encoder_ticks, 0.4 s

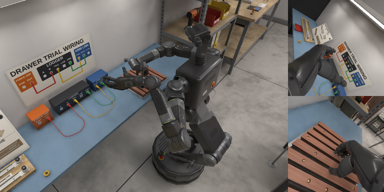R joints 84 -5 -96 65 66 -115 157, 493 2 881, 8 -1 -100, 5 -100 2, 49, tips 15 15 124, 21 79 126, 4 80 125, -13 80 122, -27 82 110. L joints 101 132 -43 143 -100 62 -48, 257 457 1308, 96 -23 -14, -22 -97 9, 96, tips 15 12 123, 21 -106 124, 4 -106 125, -13 -107 122, -28 -104 102. Torso joints 288. Base. Camera -418 984 1994, 47 -52 -71, -75 -66 0
3006,1986,953,2790,2801,738,3836,49,15,15,124,21,79,126,4,80,125,-13,80,122,-27,82,110,3196,3549,1556,3673,908,2753,1504,96,15,12,123,21,-106,124,4,-106,125,-13,-107,122,-28,-104,102,288,0,0,2048

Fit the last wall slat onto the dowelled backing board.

3092,1977,867,2845,2812,740,3730,75,15,1,124,21,91,126,4,92,125,-13,92,122,-27,94,107,3195,3548,1558,3673,909,2754,1504,96,15,12,123,21,-106,124,4,-106,125,-13,-107,122,-28,-104,102,288,0,0,2048
